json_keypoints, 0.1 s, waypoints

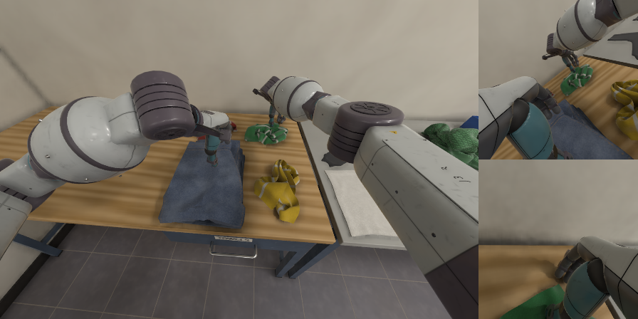R 1066 -136 822, 0 1 -100, 75 -66 0, 52, tips 21 22 153, 30 94 154, 6 94 154. L 600 99 997, 13 -2 -99, -97 18 -13, 75, tips 21 -10 153, 30 -106 155, 6 -106 155. Base. Head 5 45. Camera 236 7 1325, 70 6 -71, 9 -100 0
{"right": {"points": [1065.2, -136.1, 942.5, 1038.7, -111.6, 822.5, 1092.4, -159.4, 822.4], "thumb": [21.4, 21.7, 153.0], "index": [29.6, 93.8, 154.4], "middle": [6.1, 94.2, 154.4]}, "left": {"points": [584.1, 101.9, 1116.3, 553.3, 107.9, 991.1, 646.0, 90.5, 1003.6], "thumb": [20.9, -10.1, 152.8], "index": [29.9, -105.5, 154.7], "middle": [5.9, -105.8, 154.6]}, "base": [0.0, 0.0, 0.000], "head": [0.087, 0.785]}

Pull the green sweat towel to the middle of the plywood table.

{"right": {"points": [1065.1, -136.1, 940.9, 1039.0, -111.9, 821.0, 1091.9, -159.0, 820.9], "thumb": [21.4, 22.0, 153.0], "index": [29.7, 94.7, 154.3], "middle": [6.1, 93.6, 154.4]}, "left": {"points": [584.6, 101.3, 1115.5, 553.9, 107.1, 990.4, 645.8, 89.7, 1002.5], "thumb": [20.9, -10.2, 152.8], "index": [29.9, -105.6, 154.8], "middle": [6.1, -105.1, 154.1]}, "base": [0.1, 0.0, 0.000]}
